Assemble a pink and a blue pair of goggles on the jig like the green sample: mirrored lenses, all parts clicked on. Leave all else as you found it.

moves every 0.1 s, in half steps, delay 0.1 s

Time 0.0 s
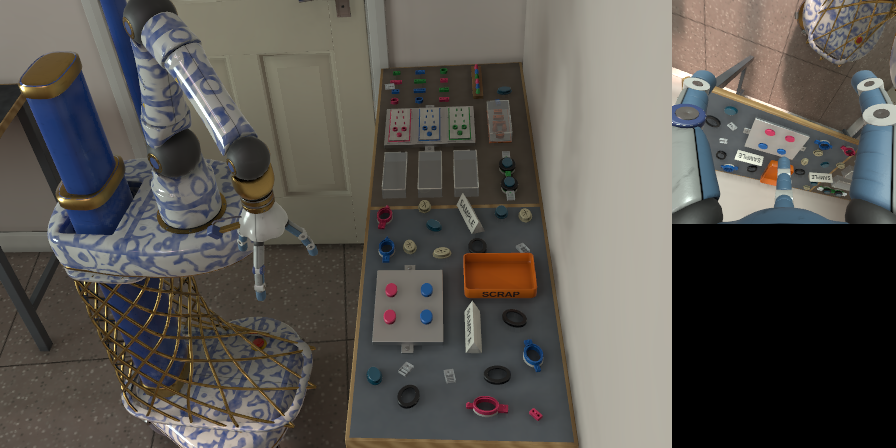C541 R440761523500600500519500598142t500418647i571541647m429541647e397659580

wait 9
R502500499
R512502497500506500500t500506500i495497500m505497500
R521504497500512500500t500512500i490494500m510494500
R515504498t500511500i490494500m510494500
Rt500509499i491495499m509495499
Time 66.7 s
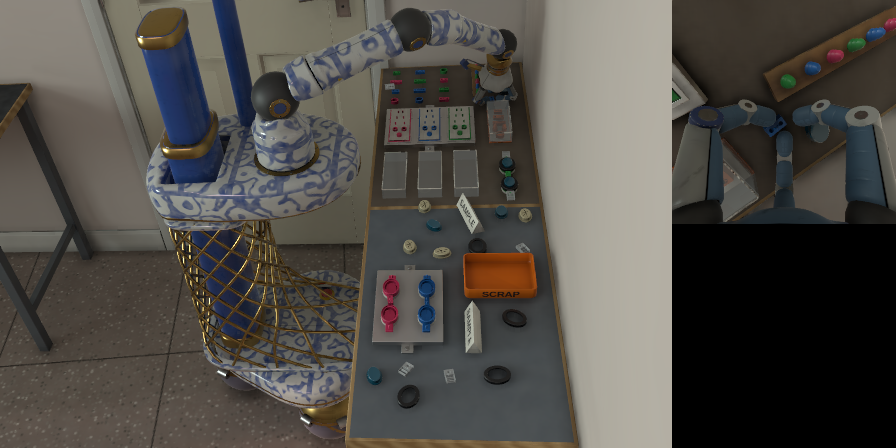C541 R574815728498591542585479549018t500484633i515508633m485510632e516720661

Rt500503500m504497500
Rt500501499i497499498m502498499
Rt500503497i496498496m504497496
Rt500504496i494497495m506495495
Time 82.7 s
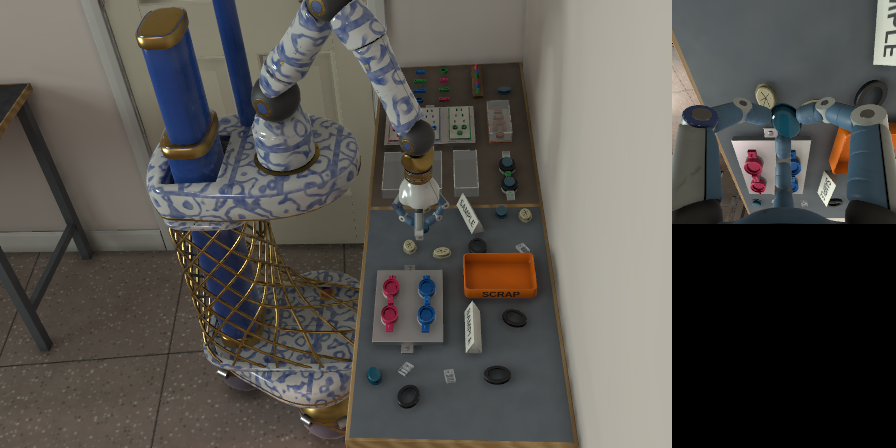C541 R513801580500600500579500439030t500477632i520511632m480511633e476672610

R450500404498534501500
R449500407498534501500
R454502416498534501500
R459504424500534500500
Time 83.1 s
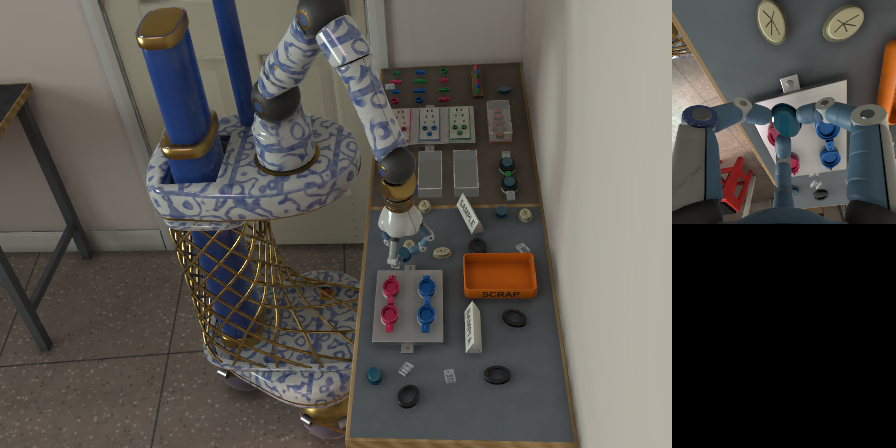C541 R500801557500600501557500418030t500477632i520511632m480511633e472675598

R472506445500528500500
R480506463498520501500
R491502482498510501500
hold
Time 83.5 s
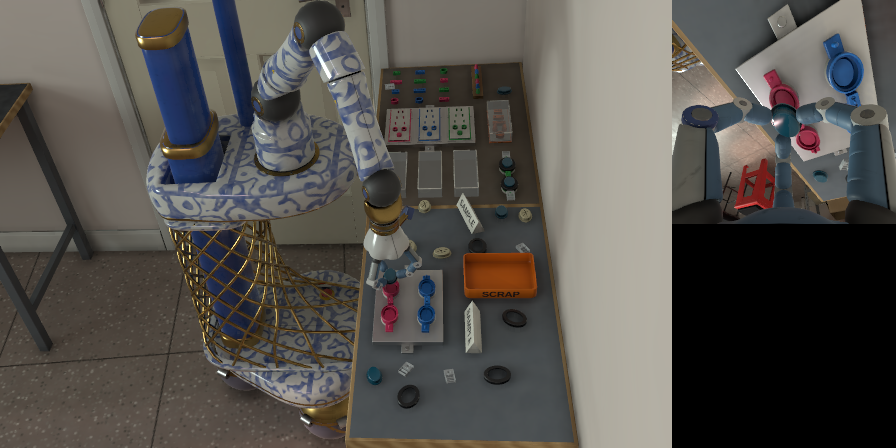C541 R494802546500600501542501409030t500477632i520511632m480511633e471678593

R500500500i492496495m508498495
R500500500497500499500
hold
R501500502500500500500
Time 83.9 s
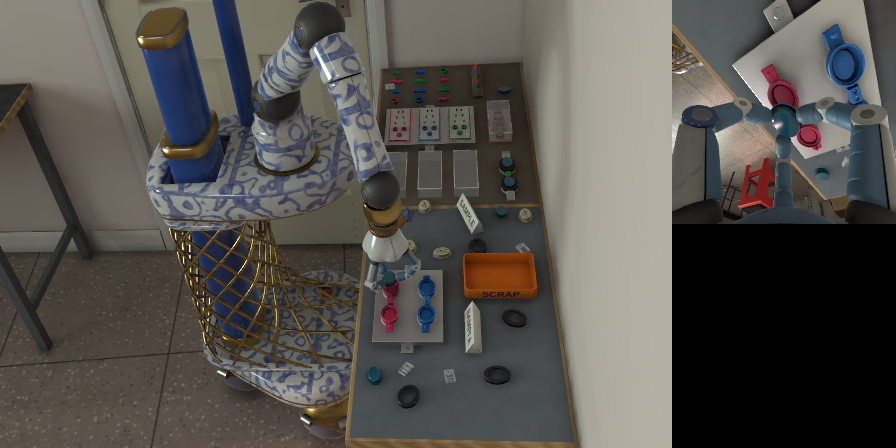C541 R494802546500600500541500409030t500477632i520511632m480511632e471678594

hold
hold
R500506504
R501512506502500499500
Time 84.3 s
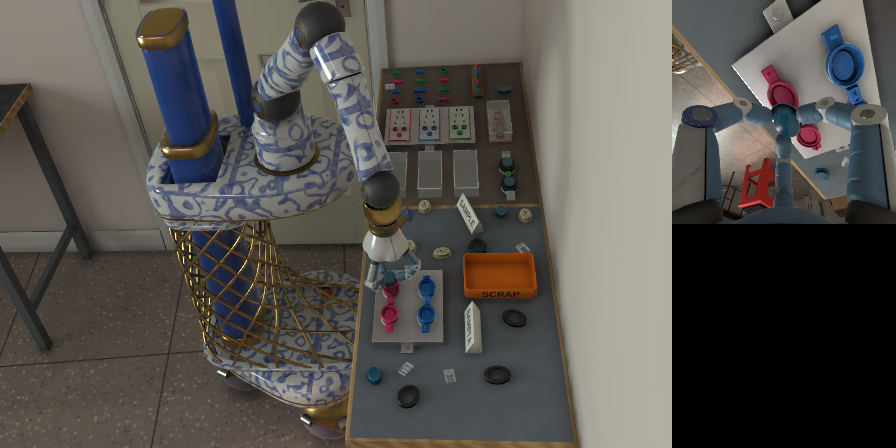C541 R494803546500600500541500409030t500477632i521510632m480511632e471678594

R502518508
R502520508502498499500
R501518506
R499516503
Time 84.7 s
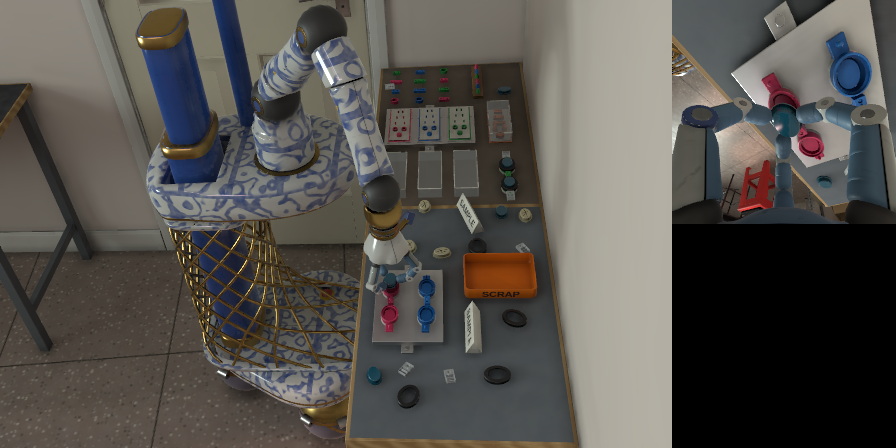C541 R495807548501600501542501409030t500477632i521510632m480511632e472680592

R501514502
R500510500
R500506500
R500506500
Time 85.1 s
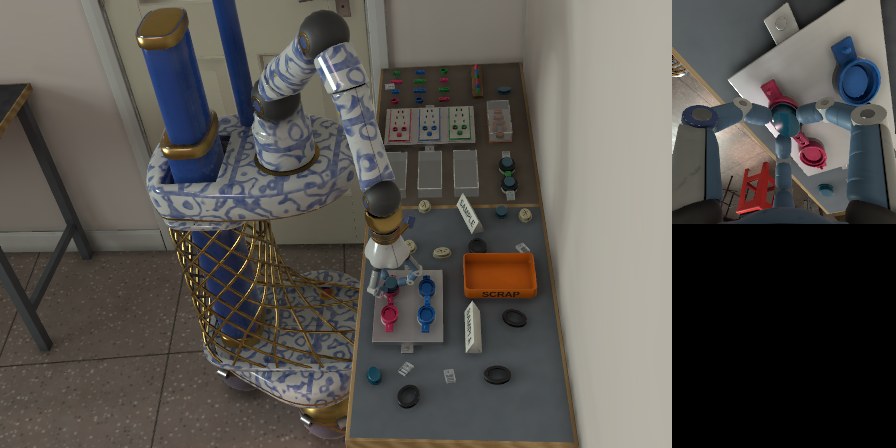C541 R495809548501600501542501409030t500477632i521510632m480511632e473681591

R500504500
R500502500t500502499i493497496m506499498
R500502500t500501500i497499499m502500499
Rt500499500i500500501m499500500
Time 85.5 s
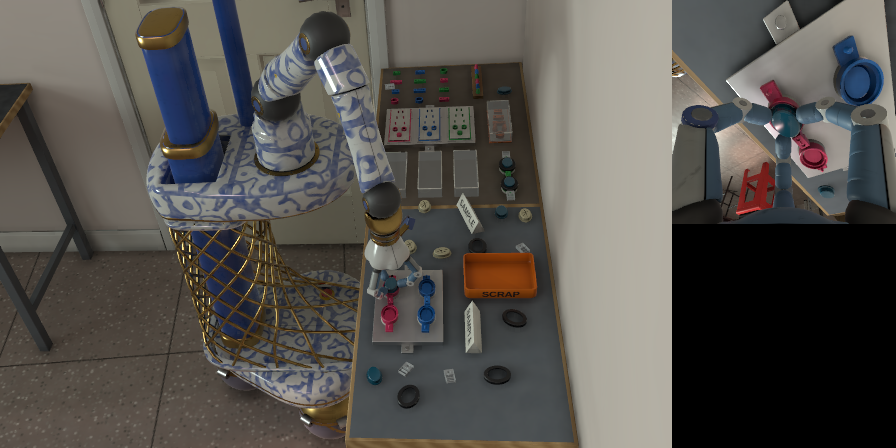C541 R495810548501600501542501409030t500477632i521510632m480511632e473682590

Ri501501500m499501500
Rt500498499i502502500m498501500
Rt500498500i503502501
Rt500498500i503502501m497502501
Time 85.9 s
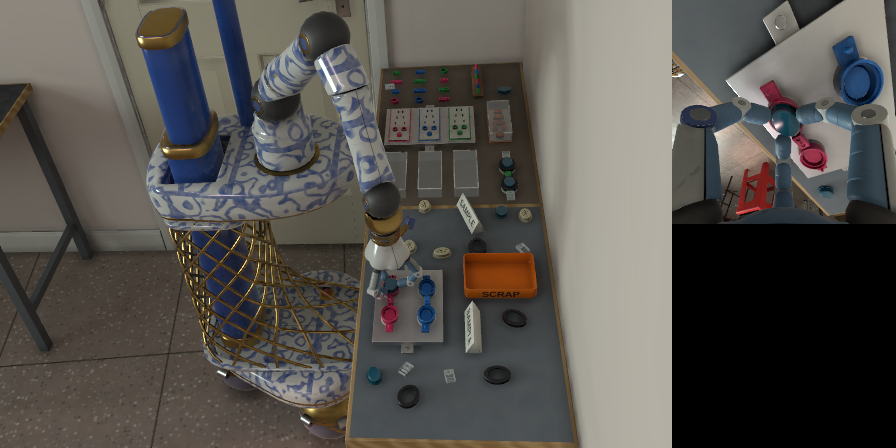C541 R495810548501600501542501409032t500475632i521511632m479511631e473682590

hold
Ri503501501
Ri501500500
Rm498502501
Rm497502501
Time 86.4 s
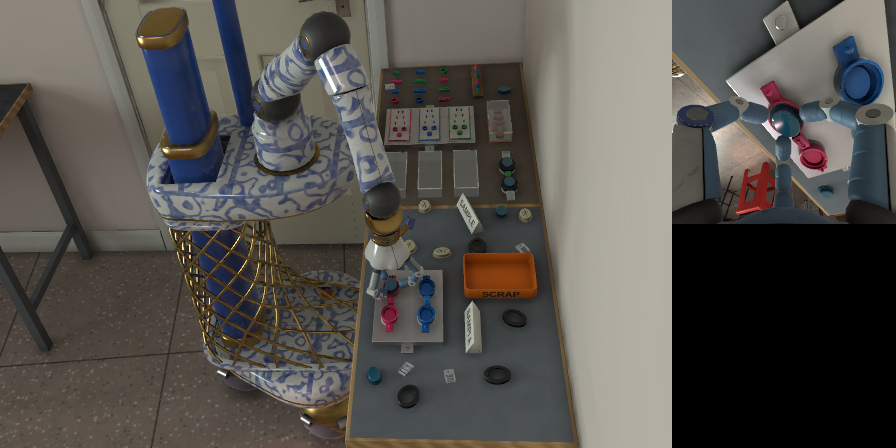C541 R495810548501600501542501409036t500474632i524512633m478512631e473682590

hold
Rm498501502
R500492500
R499482498t500499500m497501502
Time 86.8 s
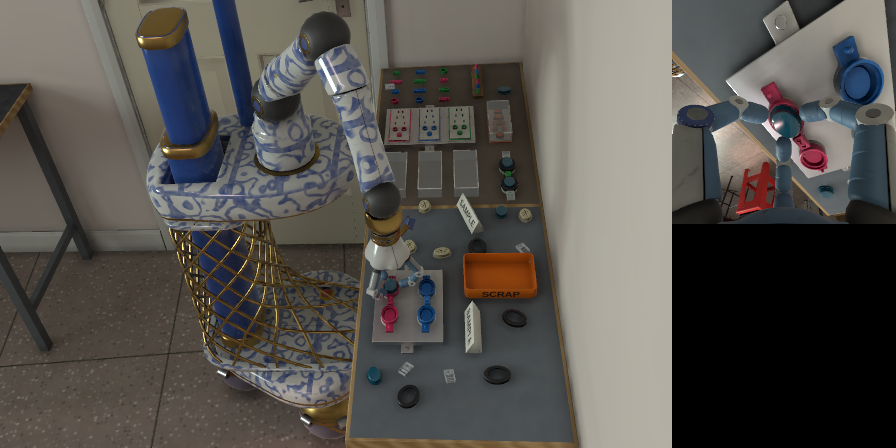C541 R495810548501600501542501409037t500474632i524512632m477513632e473681591

R497470488500498500500i500501500m499500500
R494462471500494500500m500500499
R490468448501492502500m501500499
R488478426500490500500i500501500m501500500
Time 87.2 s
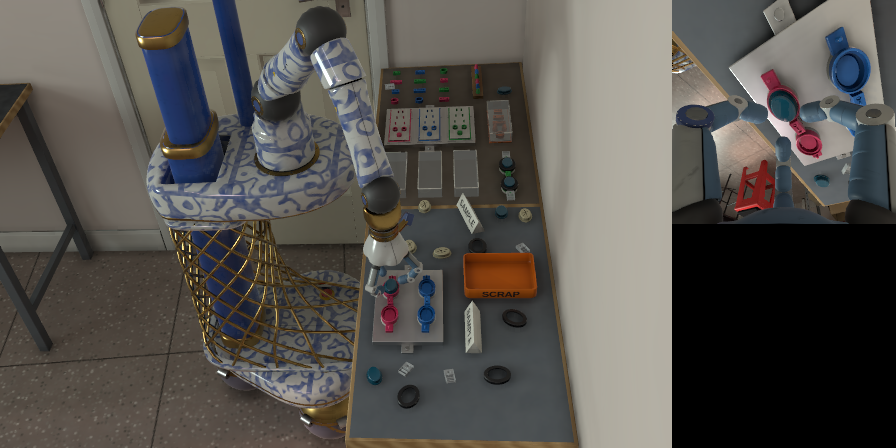C541 R494803543500600501544501410039t500473632i524513633m475513632e471680591

R483488410500488500500
R480494405500488500500
R480500400498488501500t500499501
R483502401497488499500
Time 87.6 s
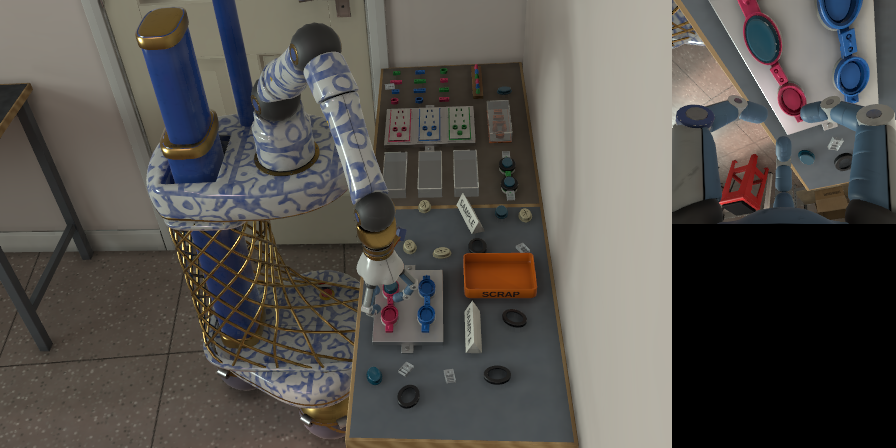C541 R490801524500600502552502415038t500473632i524514633m476513633e468688580

R481502402497488499500
R481504402497488499500
R484510414497488499500
R486516427497488499500
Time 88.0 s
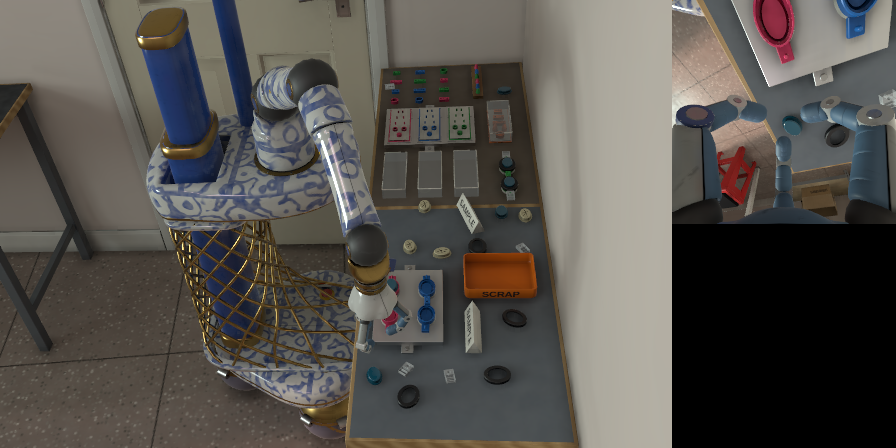C541 R485802502500600501560501420039t500472633i524514633m476513633e465701569

R490518445497490499500
R495516464497494499500
R497510483497496499500
R500504496
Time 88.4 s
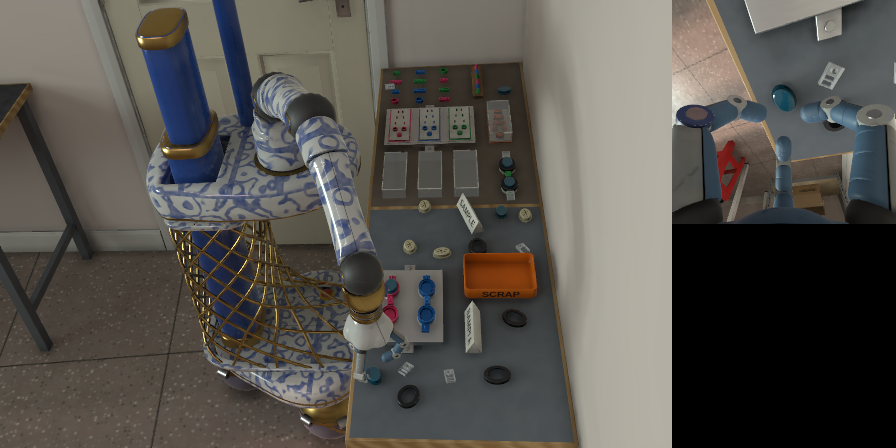C541 R483805492500600500565500424039t500472633i524514633m476513633e464710564

R500500500500500500500
hold
hold
R500510504
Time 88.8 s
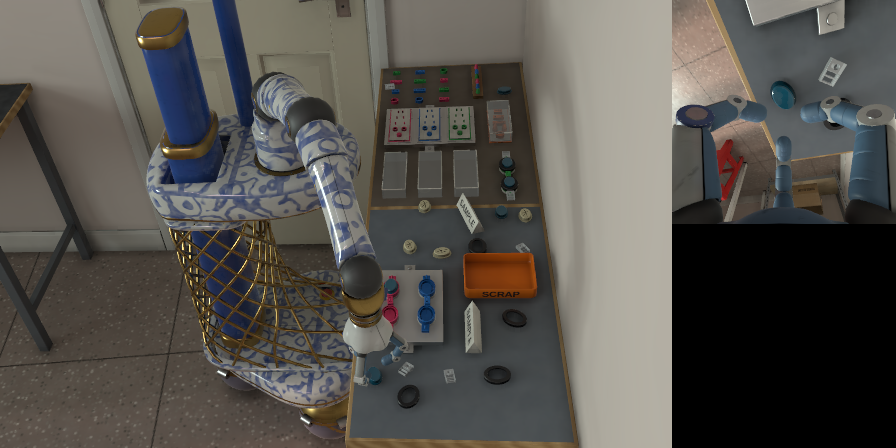C541 R483805492500600500565500424039t500472633i524514633m476513633e463710564

R502522508
R502530508500498500500
R501532506
R500530504
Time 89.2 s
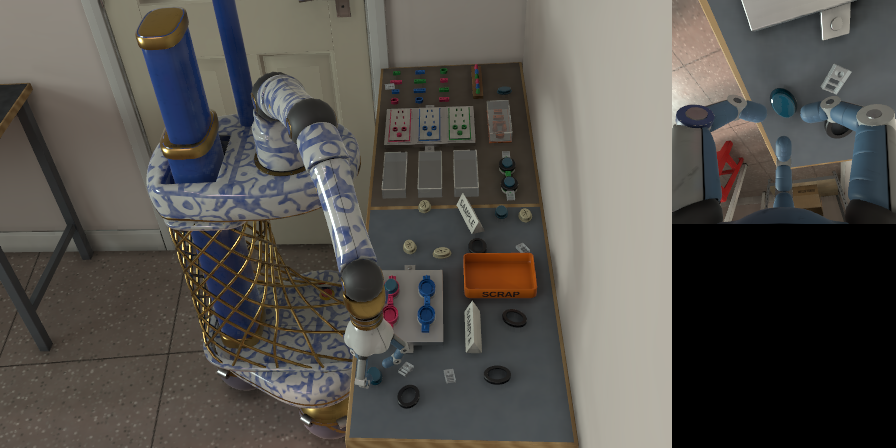C541 R484810493500600500566500425039t500472633i524514633m476513633e464712563

R499528503
R501522502
R500512500
R500504500
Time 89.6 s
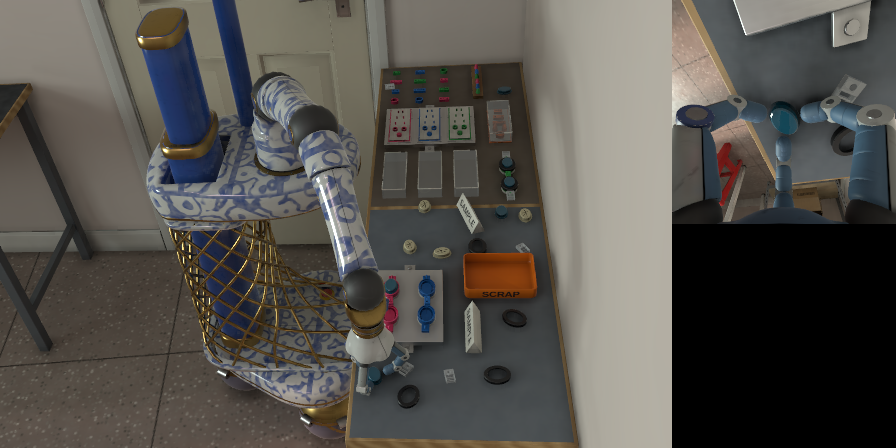C541 R484816493500600500566500425039t500472633i524514633m476513633e464715562

hold
Rt500503500i498499500m503499500
Rt500505500i496498500m505498500
Rt500505500
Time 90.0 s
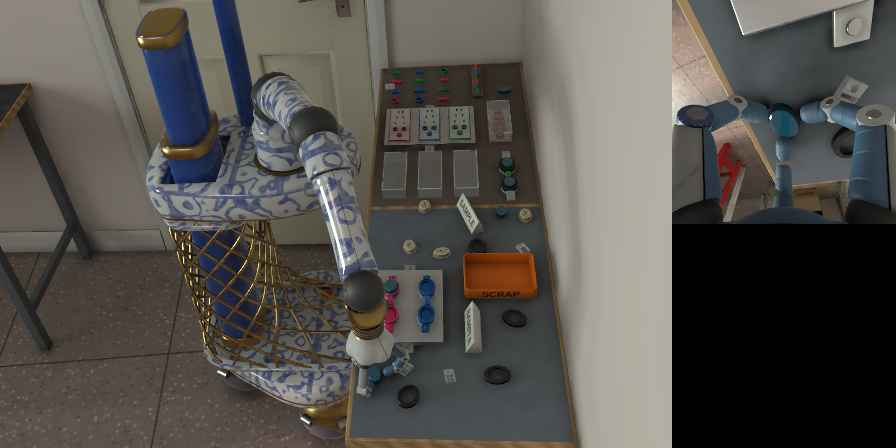C541 R484816493500600500566500425035t500475633i522513633m478513633e464715562

Rt500504500i496498500m504497500
Rt500503500i496498500m503498500
Rt500499499i499499499m501499499
Rt500501498i496498497m504498497
Rt500503497i493496496m507496496
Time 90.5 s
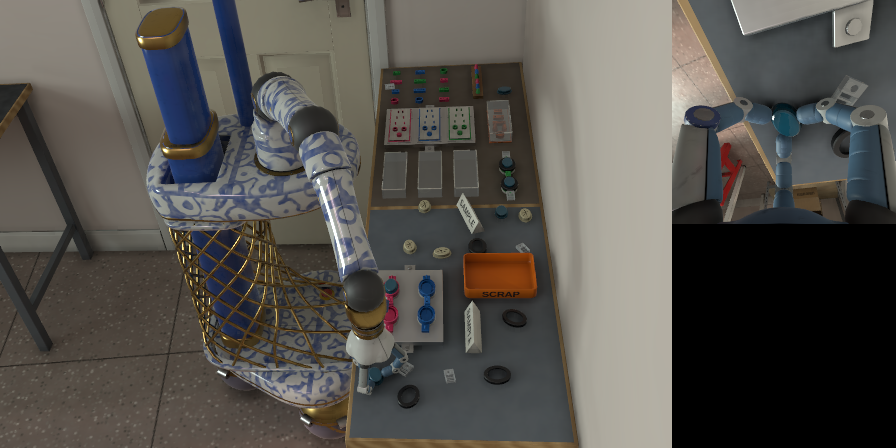C541 R484816493500600500566500425030t500477633i520511633m480511633e464715562

Rt500505497i492496495m508496495
Ri492496496
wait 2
R500490500
R501476502
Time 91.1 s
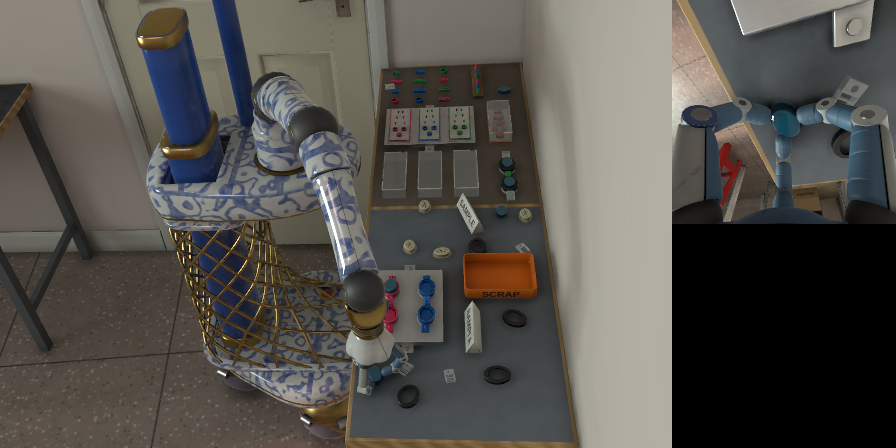C541 R484816493500600500566500425030t500477632i520511633m481511633e464714562

R501460506500504500500
R503448517500510500500
R510444540500514500500
R516450565500516500500
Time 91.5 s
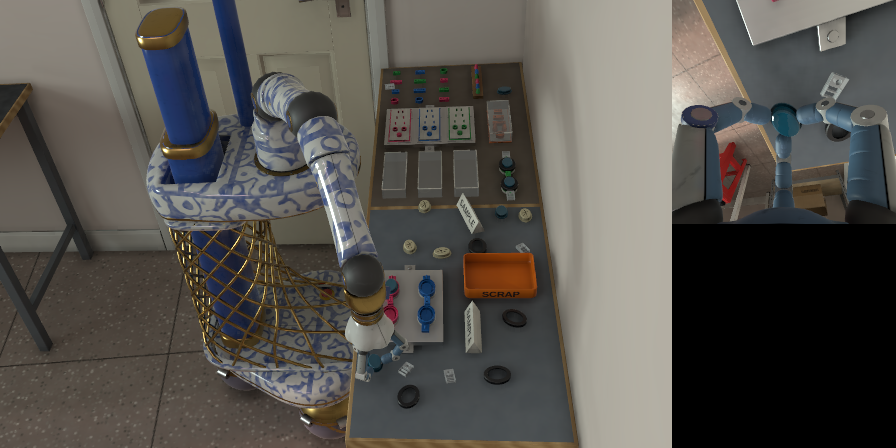C541 R485805498500600500561500421030t500477632i520511633m481511633e465704567

R519468586501518502500
R523486596501520502500
R521498590501520502500
R517504576502518499500
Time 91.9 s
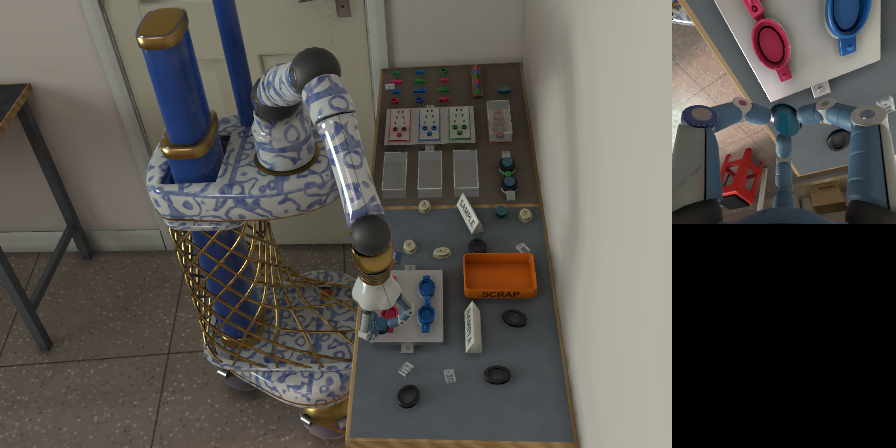C541 R489801515500600499550499414030t500477632i520511633m481511633e468692576

R513506557502514499500
R508506537503510501500
R505504520501506502500
hold
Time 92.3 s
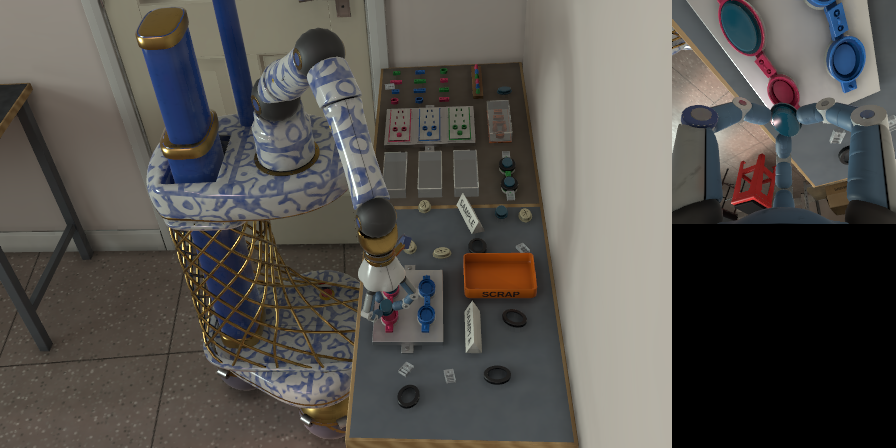C541 R492803526500600500541500409030t500477632i520511633m481511633e471686584

hold
R499500498502500499500
hold
hold
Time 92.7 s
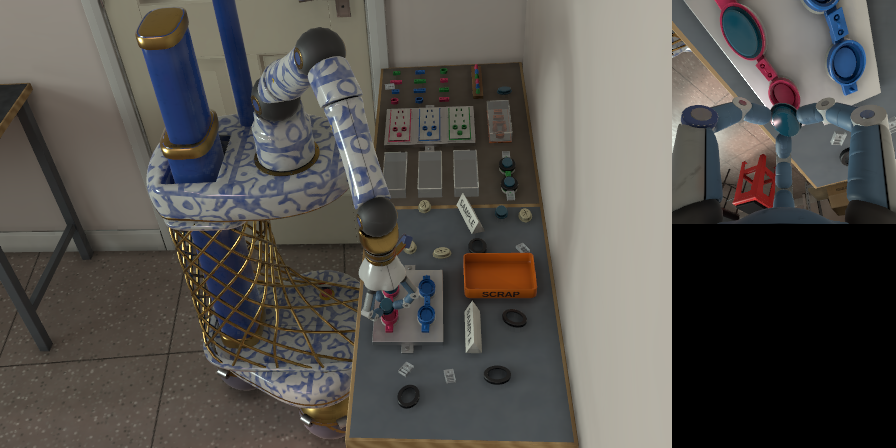C541 R492803526500600500541500409030t500477632i520511633m481511633e470686583

R502506503
R504512507
R505516509
R505520509499498498500
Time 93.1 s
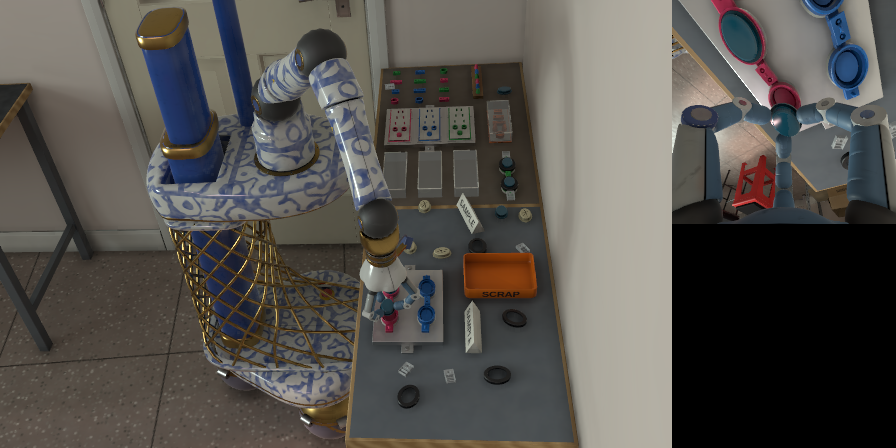C541 R492805527500600500541500409030t500477632i520511633m481511633e471687583

R502520508
R500518504
R501512502t500504498i492495495m508497495
R500508500
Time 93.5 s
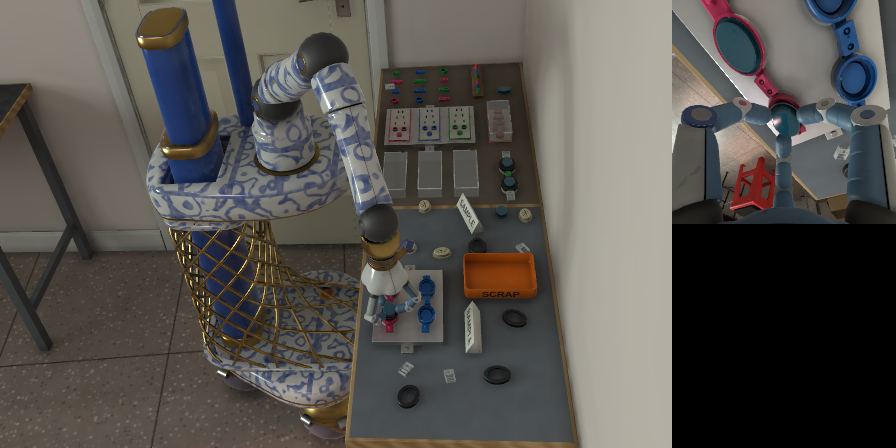C541 R493809528501600500542500409030t500477632i520511633m481511632e472688582

R500506500
R500506500
R500504500
R500502500t500503498i494497496m506498497
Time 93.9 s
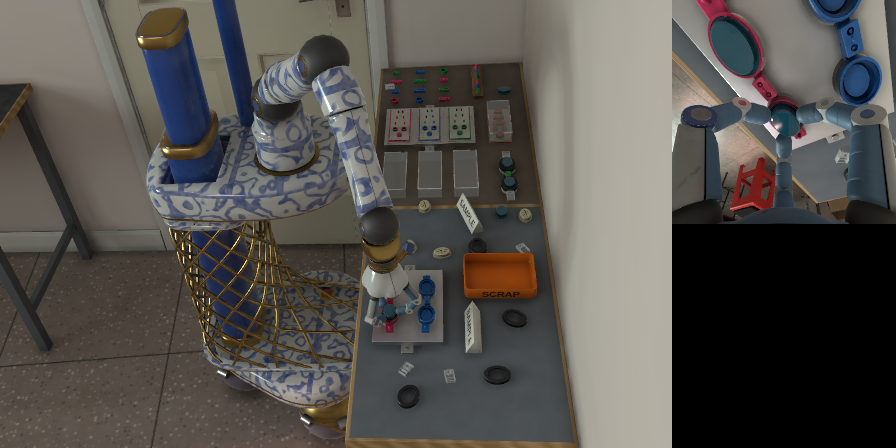C541 R493810528501600500542500409030t500476633i520511632m481511632e472689582

Rt500501499i498499499m502499499
Rt500499500i501500500m499500500
R500502500i501501500m499501500
Rt500498500i502501500m498502500
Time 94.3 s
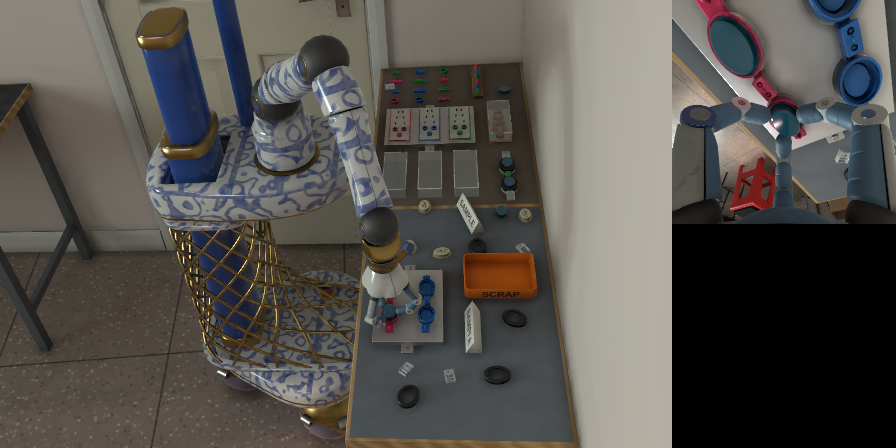C541 R493810528501600500542500409030t500476632i521511632m481511632e472689581

Rt500497500i503502500m497502500
Ri503502501
Rt500497501m497501501
Rm499500501
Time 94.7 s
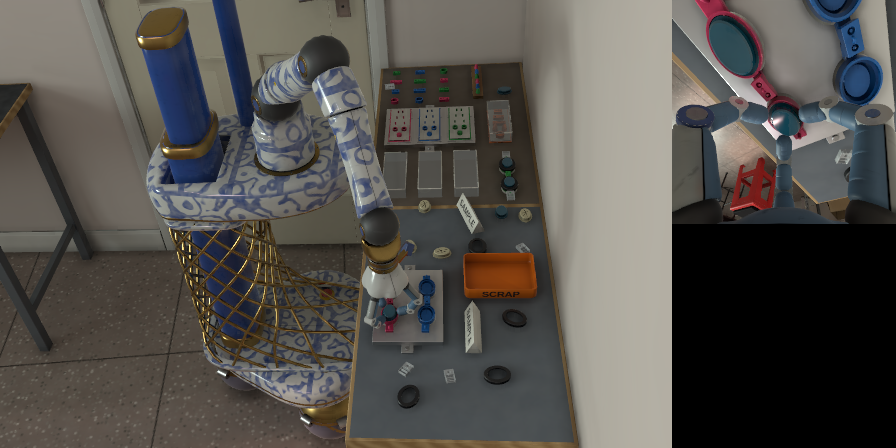C541 R493810528501600500542500409036t500474632i523513632m478513632e472689581

hold
Rt500498501
hold
hold
R500488500t500498502
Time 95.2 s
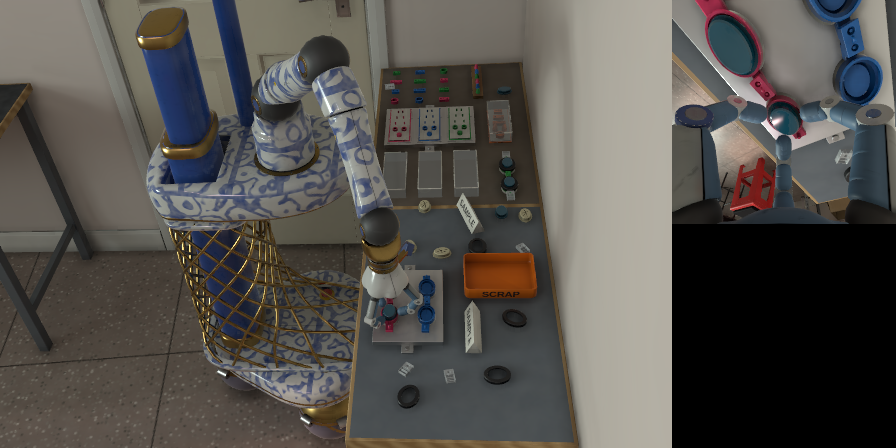C541 R493810528501600500542500409037t500473632i524513633m478512633e472689581

R502476503t500497502m499501500
R515464517500498500500t500500501
R531462533500496500500t500501499i500501500
R550470552500492500500t500502499m499501500
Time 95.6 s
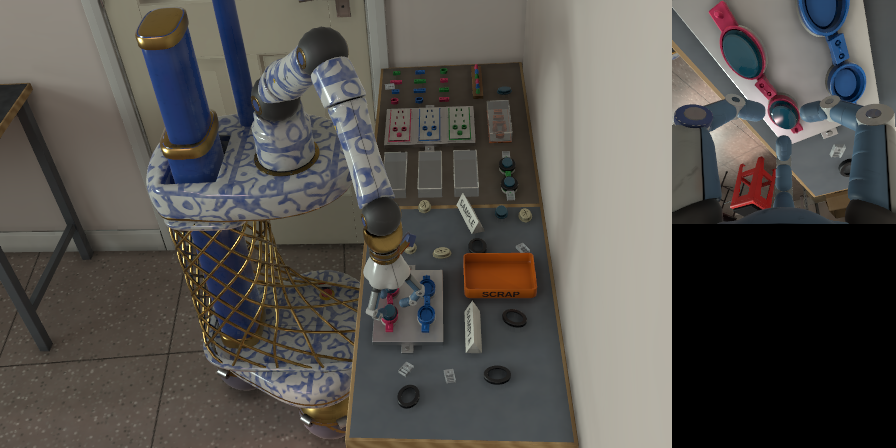C541 R495804531501600500543500410039t500471634i524513633m477513633e472686584

R563482570500490500500
R571492579500490500500
R574496581500490500500
R576498580501490502500
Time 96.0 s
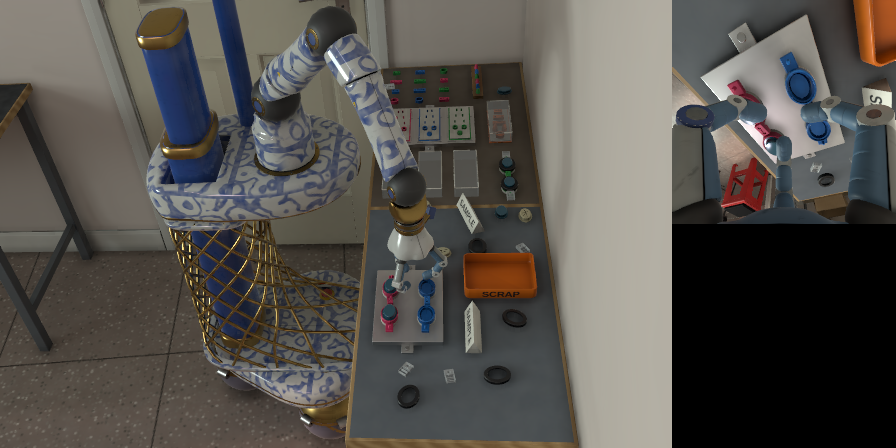C541 R511801548501600500550499413039t500472633i524514633m476514633e478680596

R574500581501490502500
R575500583502488499500
R574500581502488499500
R573500580500490500500
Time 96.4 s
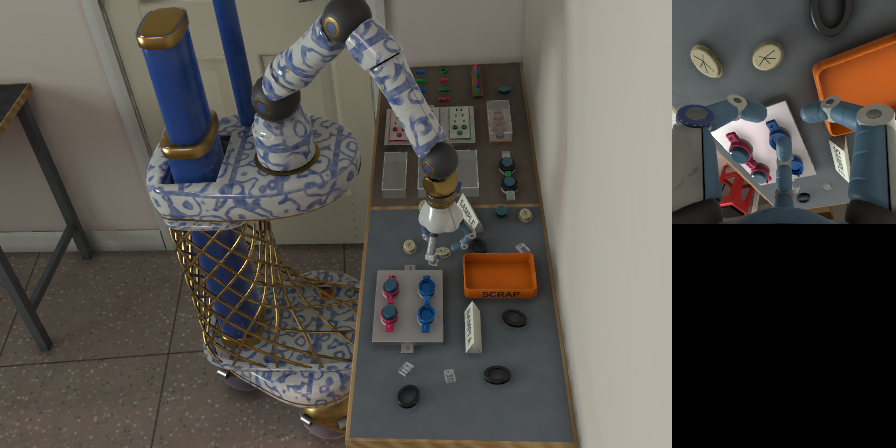C541 R528801566500600500557500418039t500472633i524514633m476514633e486680605

R574500581500490500500
R575500583500490500500
R576500580500490500500
R576500580500490500500
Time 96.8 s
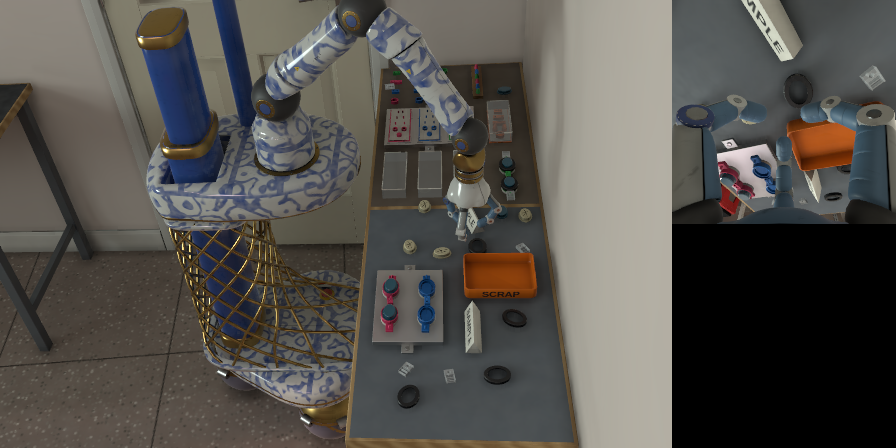C541 R545801584500600500563500422039t500472633i524514633m476514633e493683615

R573502580502490499500
R566508575502490499500
R559514563500490500500
R543518544499492498500
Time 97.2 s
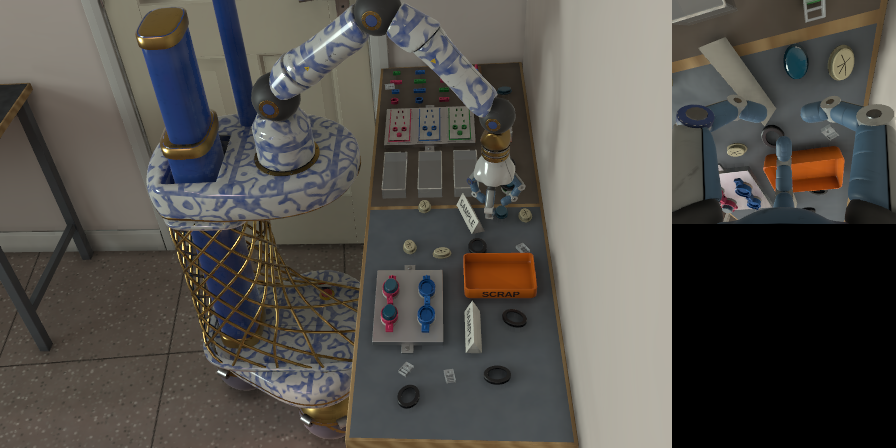C541 R559803600499600500569501428039t500472633i524514633m476514633e501688622

R525518527501494497500
R510510513502496499500
hold
hold
